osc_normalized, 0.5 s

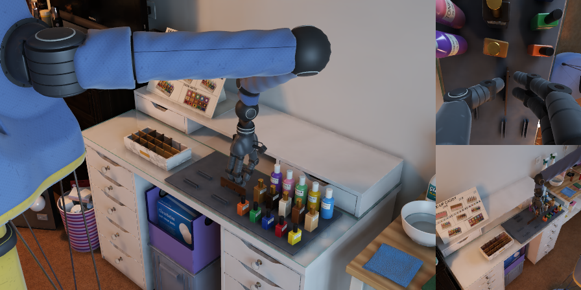R 668 -361 96, -5 1 -100, -98 18 5, 14, tips 0 -19 177, 15 17 178, -15 18 178. Base. Camera -639 -1132 1136, 71 48 -51, 55 -83 -1

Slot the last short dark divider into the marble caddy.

[0.007, 0.051, -0.212, 0.000, 0.000, 0.000, 0.81, 0.000, 0.000, 0.000, 0.000, 0.000, 0.000, 0.000, 0.000, 0.000, 0.000, 0.000, 0.000]
